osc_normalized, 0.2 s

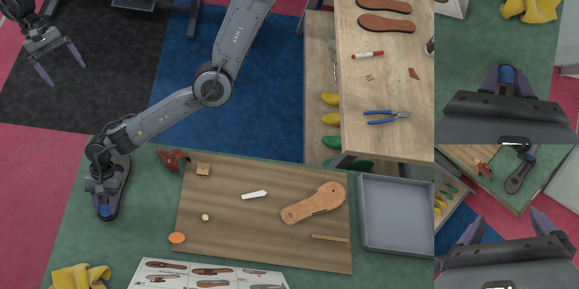R 472 -55 257, -7 62 -78, 100 4 -6, 94. L 601 286 51, 39 42 -82, 73 -68 0, 37. Base. Camera 607 686 1119, -35 -30 -89, -76 64 8

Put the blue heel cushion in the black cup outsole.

[0.000, 0.000, 0.000, 0.000, 0.000, 0.000, -1.00, 0.002, 0.003, -0.029, 0.000, 0.000, 0.000, 1.00, 0.000, 0.000, 0.000]
